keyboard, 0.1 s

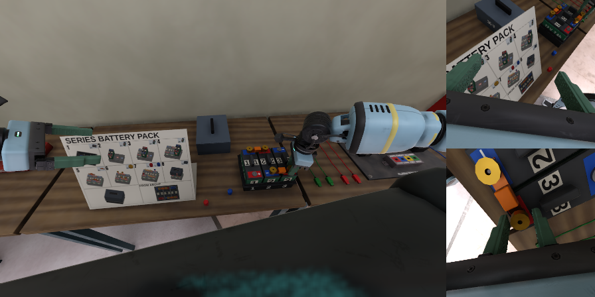R 265 488 325, 0 100 1, 20 -1 98, 34. L -340 280 256, 64 57 51, 62 1 -79, 110. Base. Camera 614, 0 75 66, 100 0 0

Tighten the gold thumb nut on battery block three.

R> a1 w1 q11 z6
